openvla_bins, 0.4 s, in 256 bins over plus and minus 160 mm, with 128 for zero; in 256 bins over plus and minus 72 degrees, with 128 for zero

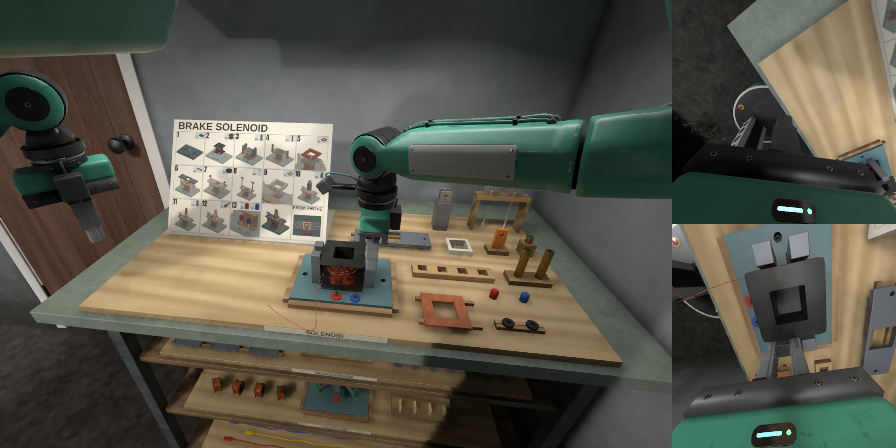R 68 68 585, 0 86 50, 13 -50 86, 17. L -401 16 510, 0 86 51, 75 -34 56, 0. Base. Camera 448, 0 -86 -50

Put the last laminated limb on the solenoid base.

128 131 130 128 128 128 1 128 128 128 128 128 128 0 128 128 128
